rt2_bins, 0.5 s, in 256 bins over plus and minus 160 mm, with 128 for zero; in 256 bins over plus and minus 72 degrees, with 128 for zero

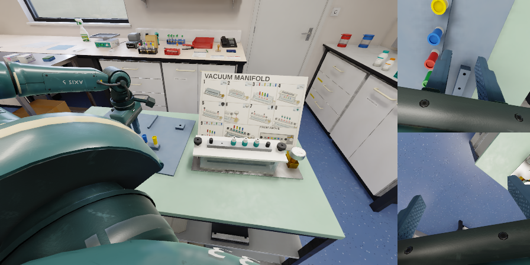R 397 -127 442, 0 0 -100, 0 100 0, 110. L 223 559 117, 0 0 -100, -80 -60 0, 32. Base. Head 47 40. Camera 87 63 512, 52 56 -64, 74 -68 0

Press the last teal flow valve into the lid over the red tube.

0 128 128 128 128 128 128 0 53 210 110 128 128 125 181 128 128 128 128 128
